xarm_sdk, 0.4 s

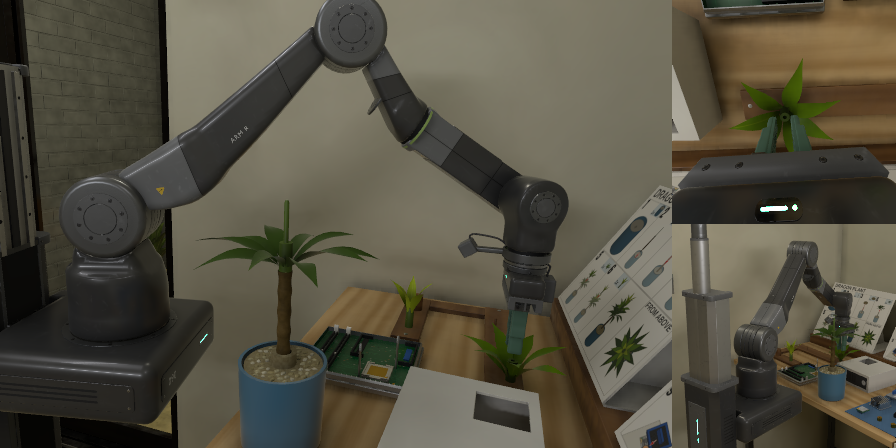R 683 41 80, 0 0 -100, 18 98 0, 19. Base. Camera 437 -665 407, -6 98 -21, 100 7 5
arm.set_servo_cartesian([683.4, 41.4, 79.8, 179.9, -0.1, 169.3])
arm.set_gripper_position(150)
base.move(0.0, 0.0, 0.0)

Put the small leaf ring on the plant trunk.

arm.set_servo_cartesian([683.9, 41.6, 55.2, 179.9, 0.0, 169.3])
base.move(0.2, 0.1, 0.0)
